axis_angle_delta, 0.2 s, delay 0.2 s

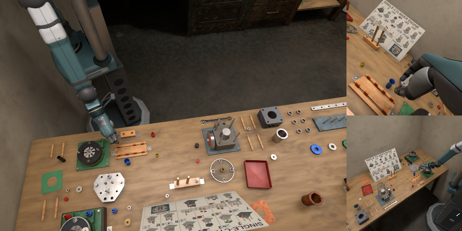R 53 549 144, -12 23 -97, 19 96 20, 8, tips 15 30 124, 16 63 125, 6 43 74. Base. Camera 17 1004 1014, -24 -43 -87, -86 51 -1

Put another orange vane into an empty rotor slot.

position: -5.1 1.1 -3.2; rotation: -0.09 0.87 -0.49 15.2; gripper: 0.8; thumb: 0.0 0.0 0.1; index: 0.0 0.0 0.0; middle: 0.0 0.0 -0.1
base: 0.0 0.0 0.0
